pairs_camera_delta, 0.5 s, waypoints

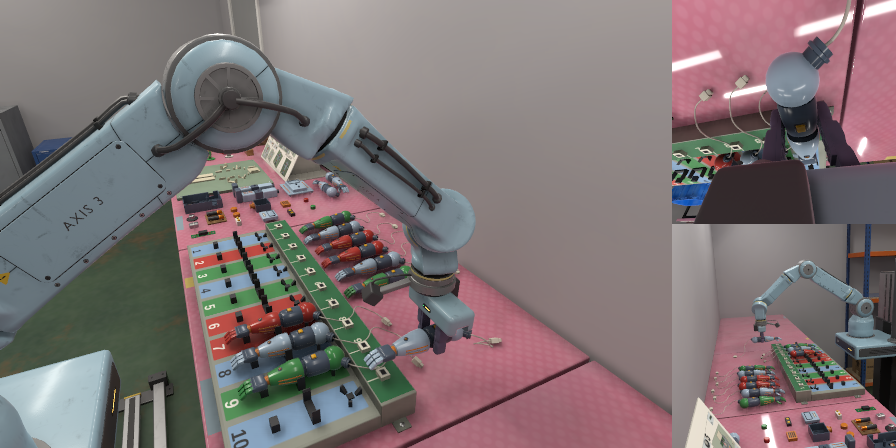R 144 171 623, 1 90 43, 39 39 -84, 31. Base. Camera 492, -3 -90 -44

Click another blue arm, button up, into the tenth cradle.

position x=-112 y=+31 z=-40 rotation rx=-0.3 ry=-0.1 rz=+0.2 grip=-31 | base forward=+0 left=+0 turn_left=+0.0
